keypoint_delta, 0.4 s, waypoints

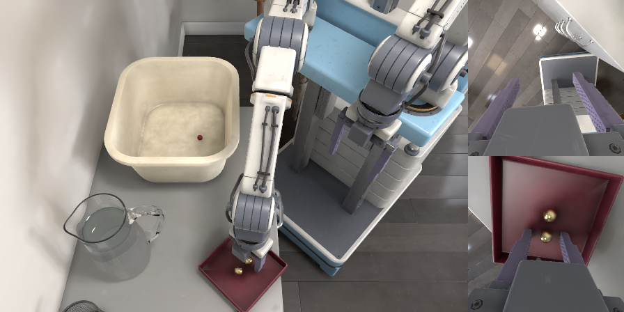R 32 802 277, 0 100 0, -77 0 64, 42. L 230 586 396, 0 100 0, -71 0 71, 80. Camera 822, 0 82 57, 100 0 0

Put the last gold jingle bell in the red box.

R500484501496500503503500497 L500500500
